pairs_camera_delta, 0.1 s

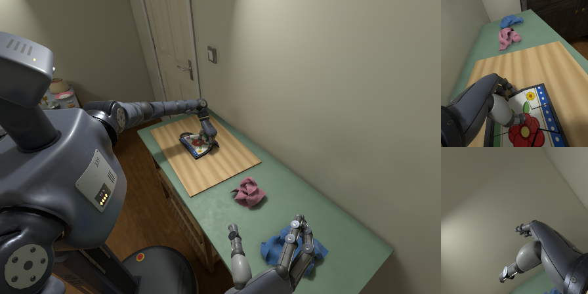R 75 136 358, 18 -61 77, 89 -24 -39, 96, tips 15 -12 123, 21 106 124, 4 106 125, -13 107 122, -28 104 102. L -89 -12 1182, -25 85 46, -73 -48 49, 37, tips 15 -11 125, 15 -83 126, 6 -43 74, -10 -40 66, -21 -39 60. Camera 1594, -3 -76 -65

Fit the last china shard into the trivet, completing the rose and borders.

R: position x=+0 y=+0 z=+0 rotation rx=+0.0 ry=+0.1 rz=+0.0 | L: position x=-8 y=-10 z=-15 rotation rx=-0.1 ry=-1.1 rz=-1.0 grip=+20 thumb thumb_x=-1 thumb_y=+14 thumb_z=+0 index index_x=+0 index_y=-14 index_z=+0 middle middle_x=+0 middle_y=+0 middle_z=+0 ring ring_x=+0 ring_y=+0 ring_z=+0 little little_x=+0 little_y=+0 little_z=+0
